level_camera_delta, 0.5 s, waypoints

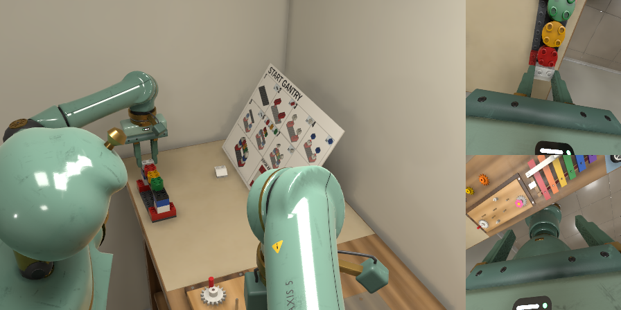R 62 503 366, 0 100 0, 10 0 -99, 110. L -221 726 1100, 0 100 -1, -92 -1 -39, 30. Base. Camera 821, 1 54 84, 100 -1 0

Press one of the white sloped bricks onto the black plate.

R500500500500500500500 L500516500501501499471 B500500500
